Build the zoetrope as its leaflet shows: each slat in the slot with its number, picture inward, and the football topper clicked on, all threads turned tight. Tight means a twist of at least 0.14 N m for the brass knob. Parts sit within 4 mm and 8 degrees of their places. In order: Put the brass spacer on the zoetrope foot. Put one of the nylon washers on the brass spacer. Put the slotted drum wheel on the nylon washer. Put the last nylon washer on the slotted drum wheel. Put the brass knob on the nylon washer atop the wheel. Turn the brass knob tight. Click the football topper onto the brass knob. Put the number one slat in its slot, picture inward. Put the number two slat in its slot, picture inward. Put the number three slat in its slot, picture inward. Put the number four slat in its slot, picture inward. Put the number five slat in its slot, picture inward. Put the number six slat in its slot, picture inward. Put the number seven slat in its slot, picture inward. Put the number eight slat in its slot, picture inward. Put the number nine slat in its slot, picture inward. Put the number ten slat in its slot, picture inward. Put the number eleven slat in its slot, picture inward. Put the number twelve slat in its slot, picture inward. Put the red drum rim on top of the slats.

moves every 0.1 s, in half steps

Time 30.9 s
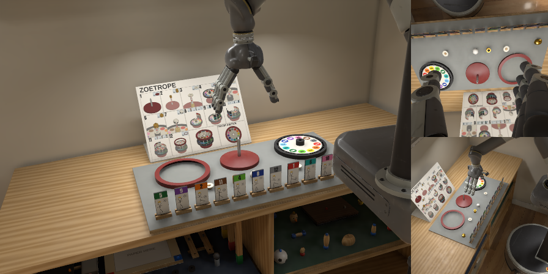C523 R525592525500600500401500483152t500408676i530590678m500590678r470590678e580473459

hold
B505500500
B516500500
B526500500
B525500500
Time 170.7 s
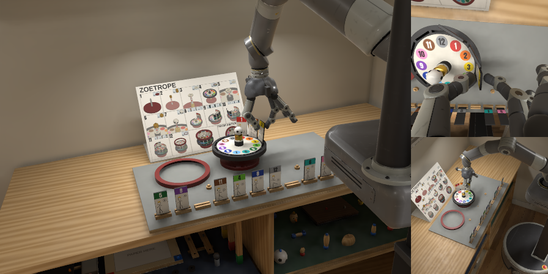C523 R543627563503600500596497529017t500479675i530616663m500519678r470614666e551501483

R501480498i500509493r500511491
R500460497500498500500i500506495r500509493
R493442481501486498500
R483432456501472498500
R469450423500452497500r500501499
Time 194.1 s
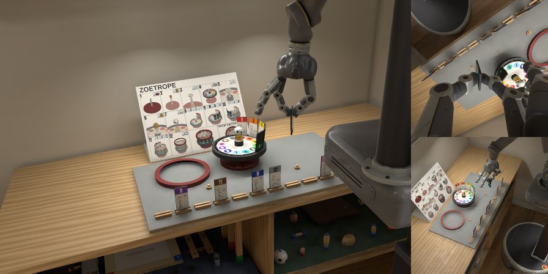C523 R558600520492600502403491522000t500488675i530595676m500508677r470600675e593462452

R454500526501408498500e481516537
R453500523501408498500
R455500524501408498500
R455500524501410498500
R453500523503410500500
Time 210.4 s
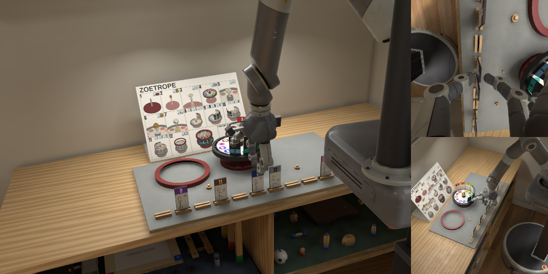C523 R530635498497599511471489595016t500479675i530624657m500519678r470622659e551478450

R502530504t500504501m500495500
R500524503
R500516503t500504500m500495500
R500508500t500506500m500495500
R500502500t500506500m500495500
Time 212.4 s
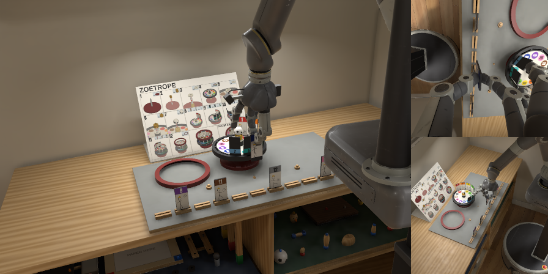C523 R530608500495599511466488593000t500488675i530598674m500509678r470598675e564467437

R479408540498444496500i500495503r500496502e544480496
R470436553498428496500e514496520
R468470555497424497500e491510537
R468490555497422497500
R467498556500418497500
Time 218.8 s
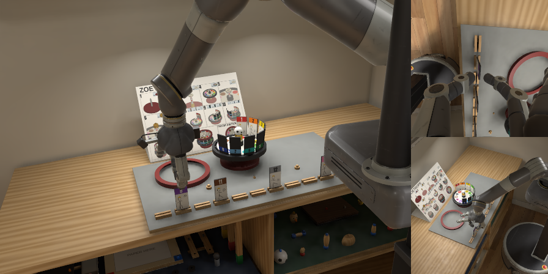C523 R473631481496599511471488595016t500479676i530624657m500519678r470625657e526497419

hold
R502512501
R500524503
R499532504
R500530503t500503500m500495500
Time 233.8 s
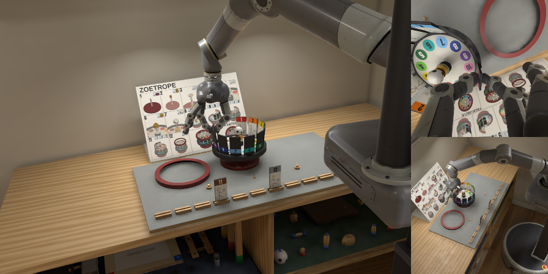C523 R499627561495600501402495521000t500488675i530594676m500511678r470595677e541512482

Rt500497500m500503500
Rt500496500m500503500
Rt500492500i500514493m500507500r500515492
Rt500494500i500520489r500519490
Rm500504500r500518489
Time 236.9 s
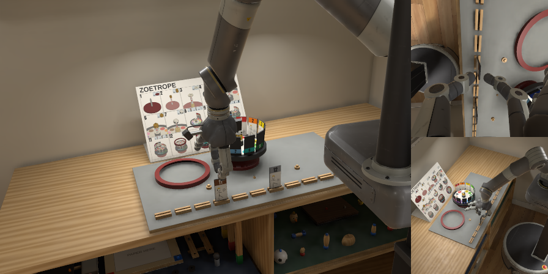C523 R502632490497599511471489595016t500479675i530624657m500519678r470624657e533488425

R502532504
R500530503t500503501m500495500
R500528503t500504501
R500522503t500504500m500494500
R500514503t500506500m500494500
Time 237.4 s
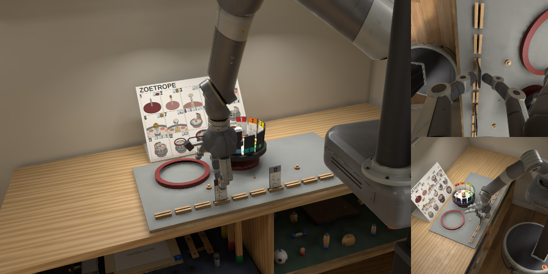C523 R502640491497599511471489595009t500482676i530624657m500514678r470624657e530493429

R500506500t500506500m500494500
Rt500505500m500494500
Rt500501499m500498499
Rt500508496i500498502m500486493r500497502
Rt500516492i500494505m500475486r500493506
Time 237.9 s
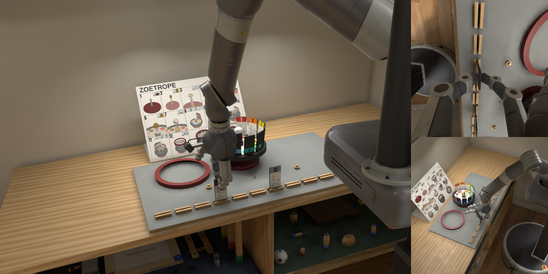C523 R502641491497599511471489595000t500486676i530624657m500509678r470624658e530493430

Rt500522488i500493506m500467480r500493506
Rt500521489i500492506m500468481r500492506
R500498500i500492506r500492506
R500486500i500492506r500492506
R500472500i500492505r500492505
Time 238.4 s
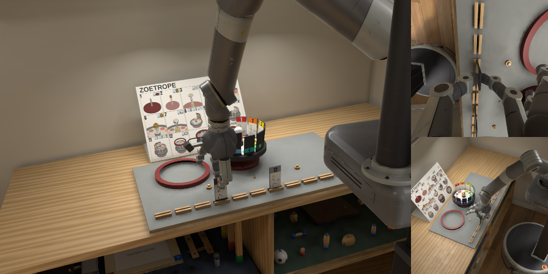C523 R501640491497599511471489595000t500488675i530613666m500509677r470612667e530492429

R501462498i500492505r500492505
R501452498i500492505r500492505
R502428501i500492505r500492505e527466466
R500406500i500492504
R499392504i500493503r500497501
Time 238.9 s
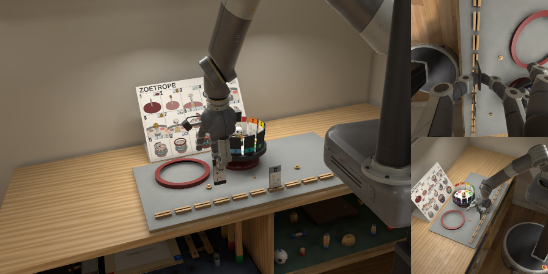C523 R502622491496599511471488595000t500488675i530600674m500509677r470600674e538483422

R501390520500498500500
R502416555498490499500t500520490i500497502r500499500
R503448590497482497500i500498501r500497501
R502478616497478497500r500496502e484520573
R504494623497476497500e474532581
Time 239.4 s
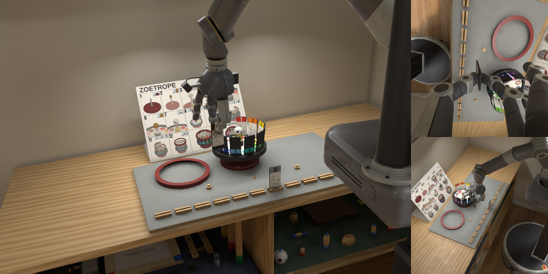C523 R502603509496599509460490591000t500488675i530595676m500509677r470597675e544478431

R504498620498476499500
R504500620498476499500
R504500620498478499500
R504500620498478499500
R504500620499476502500e496556592
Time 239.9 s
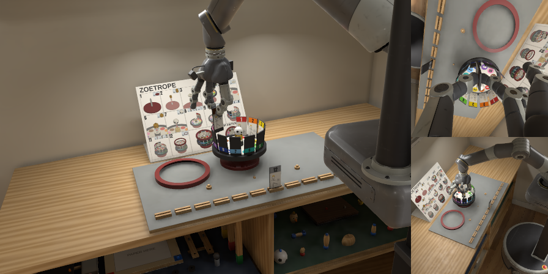C523 R503603542497600505440494580000t500488675i530595676m500509677r470595676e540491457

R504502620499476502500
R504516615500478500500
R503534603500480500500
R502562568500488500500
R501584530502494501500
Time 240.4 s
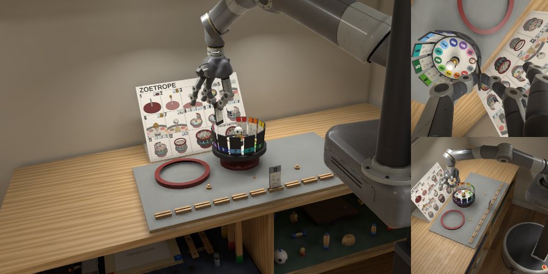C523 R504611571497600502426497567000t500488675i530595676m500509677r470595676e541511482

R498572506
R497546500
R498522499
hold
hold
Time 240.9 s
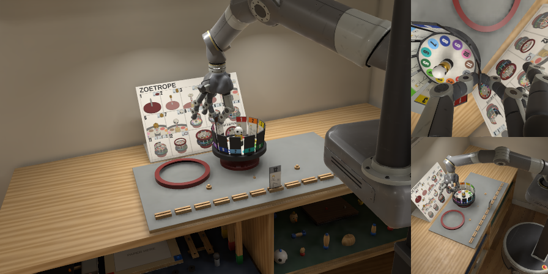C523 R504622572496600503425495566000t500488675i530595676m500509677r470595676e540517484

hold
R498510499
R498520499498502499500
R500522500
R500518500
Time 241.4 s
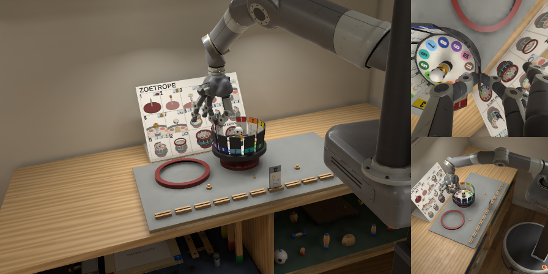C523 R504626572497600502426496567000t500488675i530595676m500509677r470595676e540519485

R500510500
hold
R500500500
hold
Rt500515493m500475487
R500500500t500505498m500491496
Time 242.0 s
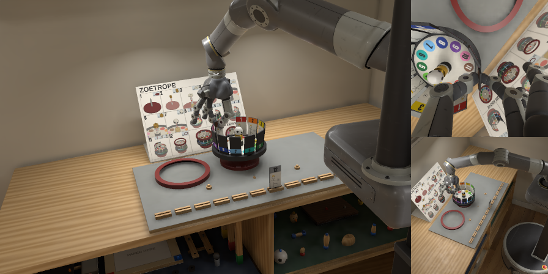C523 R504627572497600502426496567000t500488675i530595676m500509677r470595676e540520485

R500502500t500499500m500501500
Rt500498500m500502500
Rt500497500m500503500
Rt500496500m500503500
Rt500493500i500514492m500508500r500514492
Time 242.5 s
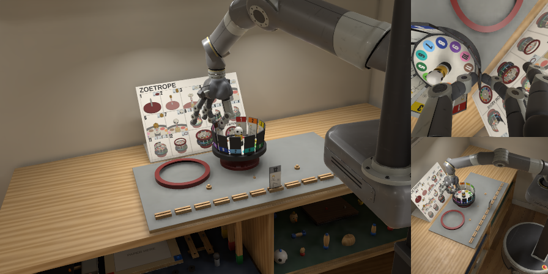C523 R504627572497600502426496567005t500484675i530595676m500512678r470595676e540520485

Rt500495500i500520489m500506500r500520488
Ri500520488r500520487
R500496500i500517488m500502500r500515490
R500482500i500511491r500510492e497494492
R501462498i500508494r500508494
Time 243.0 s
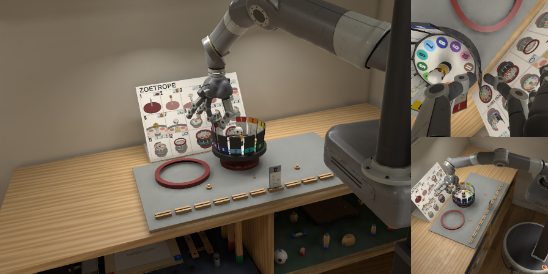C523 R504626572497600503426496567016t500480675i530620660m500519678r470620661e539519485

R508440488500502500500
R520428475500506500500
R532450448500512500500
R543482426502516501500
R551498411502520501500e505424427
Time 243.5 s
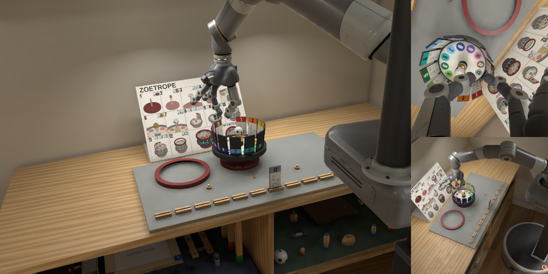C523 R510613561496600504431494573016t500480675i530624657m500519678r470625657e541501473

R556498405502522501500e508430424
R560500401502522501500
R561500399501522498500
R561500399501522498500
R558500400500524500500
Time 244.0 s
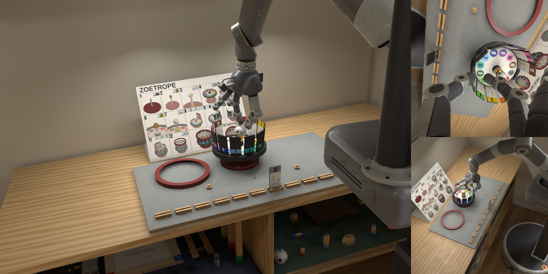C523 R526613534495600508449491585016t500480675i530624657m500519678r470624657e547482453

R560500401500524500500e531452434
R560502401500522500500e534456434
R556510403501522498500
R553522408501520498500
R539546433500514500500
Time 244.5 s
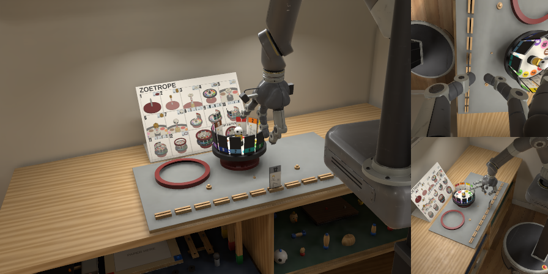C523 R542615506496599511468488594016t500479675i530624657m500519678r470624657e558470437

R519574472
R504576495498502499500
R499556502
R501528498i500500499
R501508498
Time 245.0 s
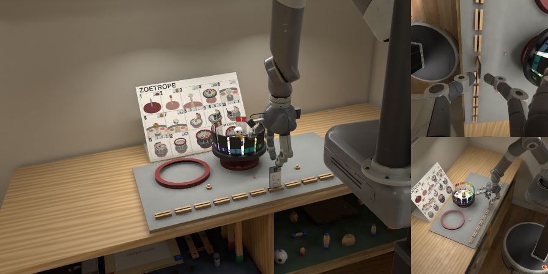C523 R545631503497599511471489595016t500479675i530624658m500519678r470624657e553476447

Ri500501499
hold
hold
R499508502
R497520503
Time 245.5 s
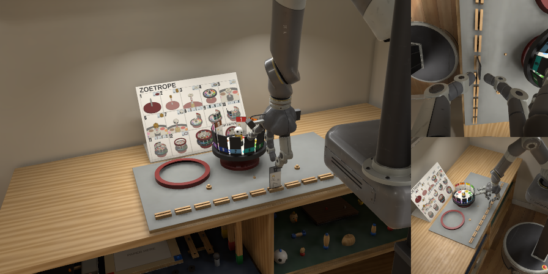C523 R545632503496599511471489595016t500479675i530625657m500519678r470624657e553476448

R497528503
R497530503
R499530502t500504500m500496500
R500526503
R500518503m500496500
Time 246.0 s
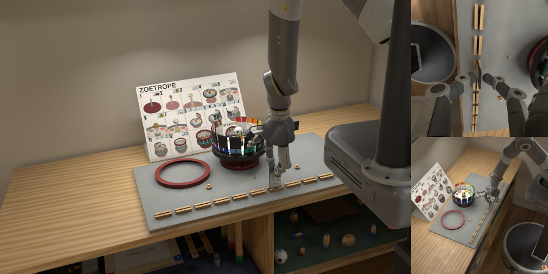C523 R544640504497599511472489595010t500482675i530625657m500516678r470624657e551481456

Rt500504500m500495500
R500502500
R500500500t500504500m500495500
Rt500504500m500495500
Rm500495500
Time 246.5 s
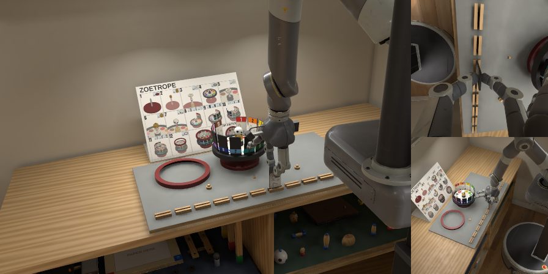C523 R544641504496599511471489595001t500486676i530625657m500511679r470624657e551481457

Rt500503499i500499501m500493497
Rt500511495i500494505m500481490r500496503
Rt500519490i500493506m500470482r500493506
R500492500t500521489i500493506m500469481r500492506e492498485
R500478500i500492506m500469482r500492506e492492472
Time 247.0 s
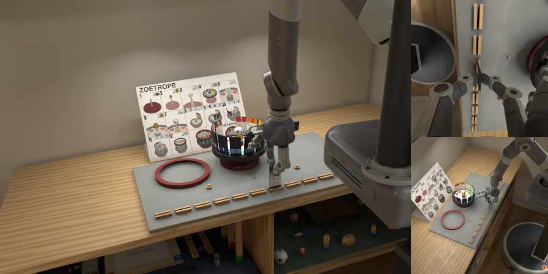C523 R544639504496599511472489595000t500488675i530618663m500509677r470617663e550481456

R498466499i500492506r500492506e500484466
R501460498i500492506r500492505
R503444500i500492505r500492505
R500420500i500492505r500492505
R498402506i500494504r500492505
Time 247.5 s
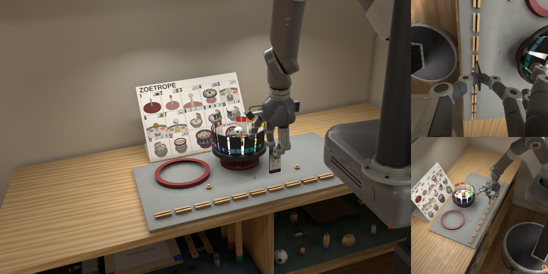C523 R544623504496599511471488595000t500488675i530605671m500508677r470605671e554474443

R495394514i500493504r500492505
R484404539i500496502r500494503
R471428570497498497500e490506496
R460458595i500498501
R456484608497500497500i500497501r500498501
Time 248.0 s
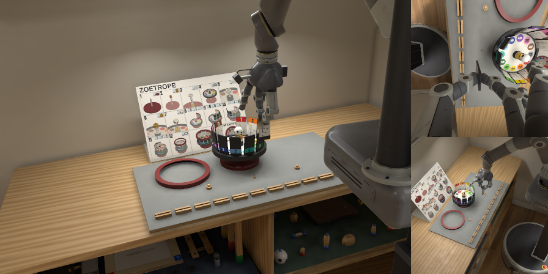C523 R537603521497600509471490595000t500488675i530600674m500508677r470598675e557471437

R457496611497500497500
R458500609498498499500
R456500608499498502500i500497501r500498500e457560574
R455500607499498502500
R455500609499498502500
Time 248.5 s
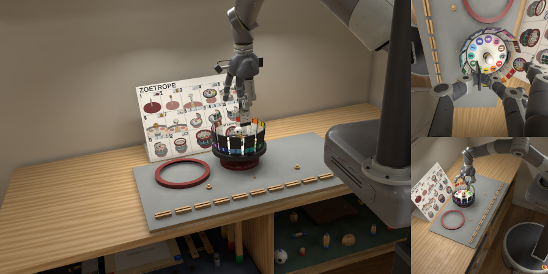C523 R525603551498600506469494595000t500488675i530595676m500508677r470594676e543487458

R455500609499498502500
R458514606499498502500
R459534599500498500500
R469558579500500500500e492594570
R481576550e492580549
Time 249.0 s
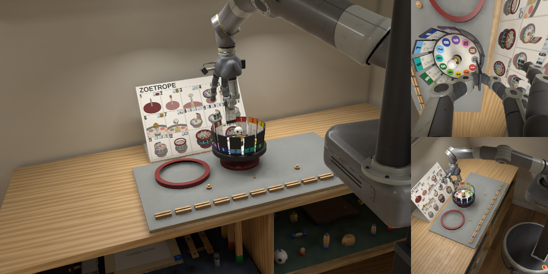C523 R515612576500600503468497595000t500488675i530595676m500508677r470595676e540512481

R489572525e495554527
R495552509
R499530502
hold
hold
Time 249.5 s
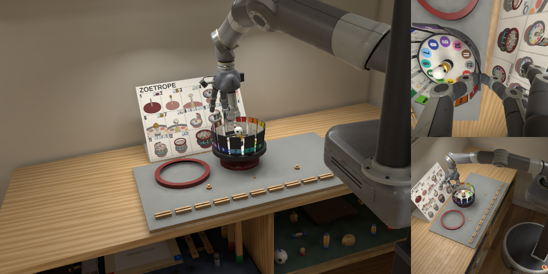C523 R514622578499600504468496595000t500488675i530595676m500508677r470595676e540521486

hold
hold
R500510500
R500520500
R502522501
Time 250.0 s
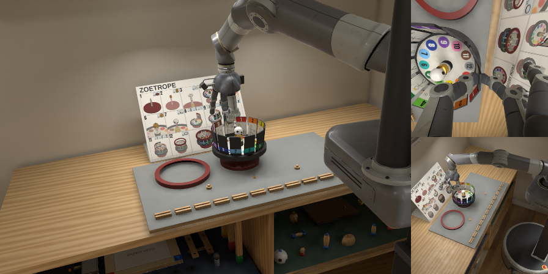C523 R513625578499600504468496595000t500488675i530595676m500508677r470595676e539522486

R502518501
R500510500
hold
hold
hold
R500502500t500511495m500483492
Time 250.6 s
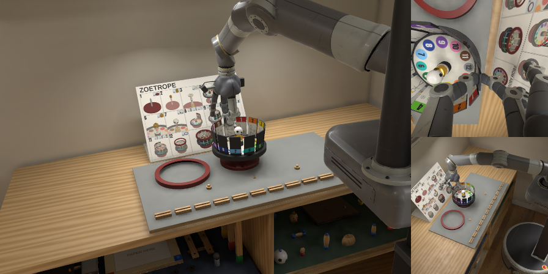C523 R514627578499600504468496595000t500488675i530595676m500509677r470595676e539523486

Rt500501500m500499500
Rt500498500m500501500
Rt500497500m500502500
Rt500496499m500503499
Rt500493500i500508496m500507500r500509496
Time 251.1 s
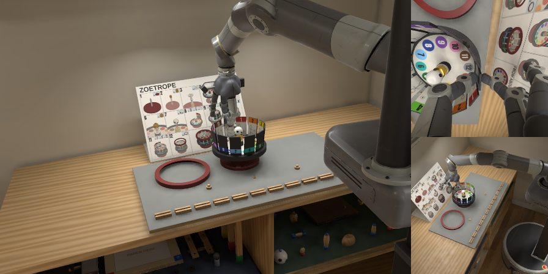C523 R514627578499600504468496595005t500484675i530595676m500512677r470595676e539523486

Ri500517491m500507500r500516491
Rt500496501i500517490r500517491
Ri500516489r500516490
R500490500i500514489r500513491
R501476498r500511491
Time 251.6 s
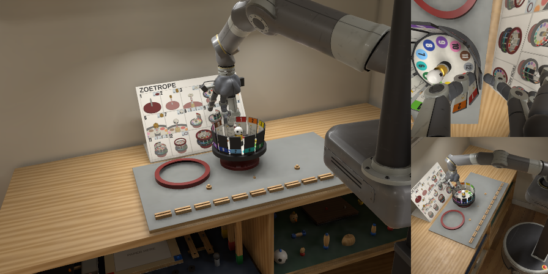C523 R513626578499600504468496595016t500479676i530619661m500518678r470618662e539523486

R501466490498500499500
R501462480i500504498
R502460464497500500500r500502498
R502460449497500500500i500502499
R503462442496500499500e493450454
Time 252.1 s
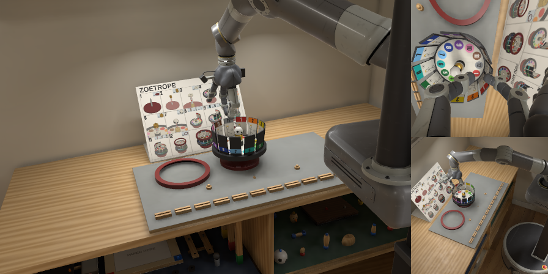C523 R514615569499600503468497595016t500479676i530625656m500519678r470624657e539512479

R503464442e491456455
R501470453497500497500
R502478467497500497500
R502490483
R500498494
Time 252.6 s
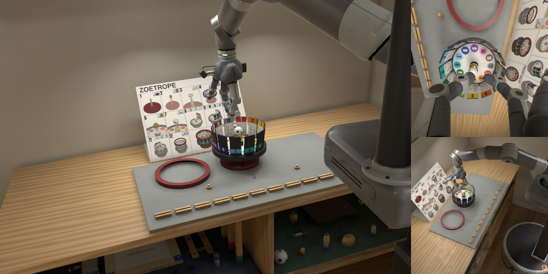C523 R514609559500600501468499595016t500479676i530625657m500519678r470624657e538503470

hold
hold
hold
Rt500491503m500509503
Rt500463506i500498502m500537505r500498502
Rt500430498i500499500m500572497r500496503
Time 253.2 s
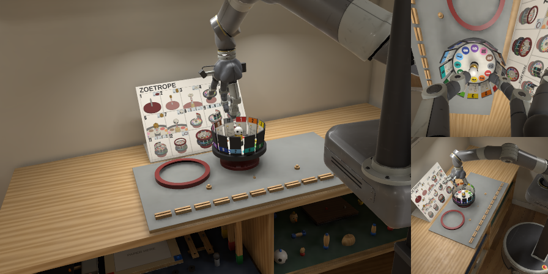C523 R514609559500600500468500595056t500460681i530624658m500540683r470624658e538503470

Rt500419484i500496502m500576487r500495503
Rt500433475i500499499m500561479r500496502
Rt500459477i500502497m500537481
hold
Rt500491493
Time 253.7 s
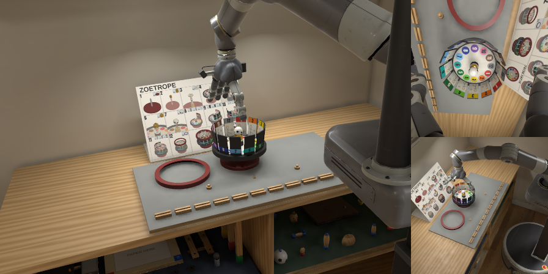C523 R514609559500600500468500595152t500386660i530618663m500617661r470619660e538503470

Ri500505495
hold
hold
R490508494t500502503i500498499m500496502r500496502
R476520487t500501501i500500498m500499500r500499500
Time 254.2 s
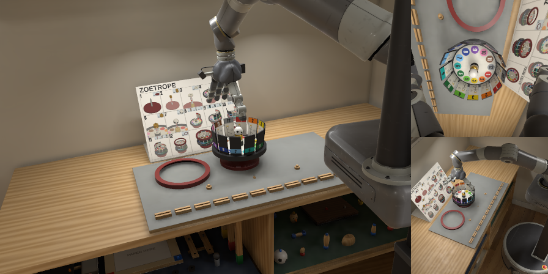C523 R513611558500600500468500595152t500381657i530616664m500616662r470616661e537503470

R459536480i500500498
R443548474i500502497
R433558468
R427564465502498501500
R422566464e462550483
